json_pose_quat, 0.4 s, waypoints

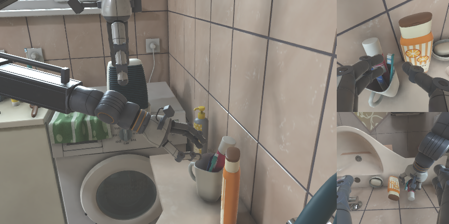R 633 -221 436, 0 0 -100, 0 100 0, 126, tips 0 -75 146, 12 74 147, -12 74 147. L 811 -150 192, 86 -20 -47, -38 -87 -32, 29, tips 0 24 145, 12 -23 147, -12 -23 147. Camera 627 -793 567, 16 91 -38, 98 -18 -3
{"right": {"position": [0.633, -0.221, 0.436], "rotation": [0.001, 0.000, -1.000, 0.000], "gripper": 0.126, "thumb": [0.000, -0.075, 0.146], "index": [0.012, 0.074, 0.147], "middle": [-0.012, 0.074, 0.147]}, "left": {"position": [0.811, -0.150, 0.192], "rotation": [0.035, -0.819, 0.255, -0.512], "gripper": 0.029, "thumb": [0.000, 0.024, 0.145], "index": [0.012, -0.023, 0.147], "middle": [-0.012, -0.023, 0.147]}}

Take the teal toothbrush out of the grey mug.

{"right": {"rotation": [0.000, 0.000, -1.000, 0.000]}, "left": {"position": [0.851, -0.148, 0.152], "rotation": [0.025, -0.814, 0.246, -0.525], "thumb": [0.000, 0.023, 0.146]}}
